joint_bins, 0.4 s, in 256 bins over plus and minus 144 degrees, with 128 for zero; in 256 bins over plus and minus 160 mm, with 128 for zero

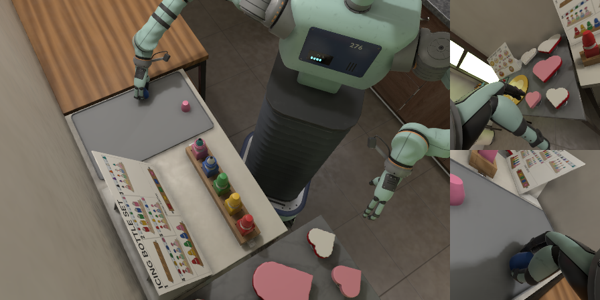R joints -48 54 16 88 116 -33 -50, 133 -599 21, 0 0 -100, 100 -1 0, 28, tips 13 19 104, 18 60 105, 3 60 105. L joints 71 78 -80 143 67 -87 117, 374 209 245, 0 0 -100, -100 0 0, 81, tips 13 10 103, 18 -89 104, 3 -90 105. Torso joints 344. Base. Camera 800 -135 1137, -44 -8 -90, -31 95 7

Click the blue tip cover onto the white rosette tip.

125 130 129 131 128 129 131 35 129 133 125 128 121 126 128 123 127 128 128 128 128 128 128 128 255 128 128 128 128 128 128 128 128 128 128 128 128 128
